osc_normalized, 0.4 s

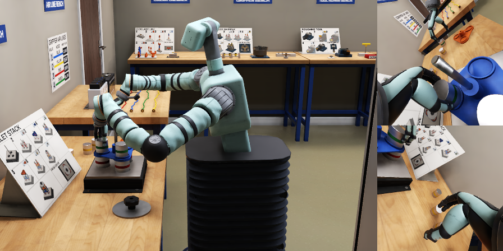R 531 -141 147, 0 0 -100, 91 41 1, 58, tips 13 4 105, 18 74 105, 3 75 106. L 533 151 150, 0 0 -100, -47 88 0, 41, tips 13 -11 105, 18 -65 105, 4 -64 105. Base. Camera 225 1801 707, -2 -96 -28, -100 2 0

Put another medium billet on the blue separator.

[0.136, -0.254, -0.027, 0.001, 0.003, -0.094, -0.51, -0.001, -0.006, 0.000, 0.000, 0.011, 0.000, 0.000, 0.000, 0.000, 0.001, 0.000, -0.008, 0.000, 0.000, 0.000, -0.07, -0.009, 0.114, 0.013, 0.004, -0.069, 0.008, -0.003, -0.049, 0.011, 0.000, 0.000, 0.000]
